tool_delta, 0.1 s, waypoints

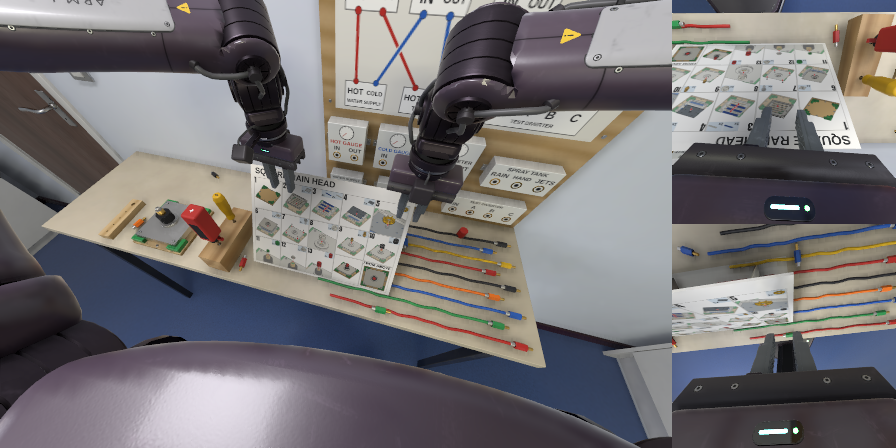R 148 361 286, 0 100 0, 95 0 -30, 22. L -122 361 371, 0 100 0, -94 0 35, 30. Base. Camera 641, 0 81 58, 100 0 0

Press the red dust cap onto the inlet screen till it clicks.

R500499500500500500500 L500501500500500501500 B495460496
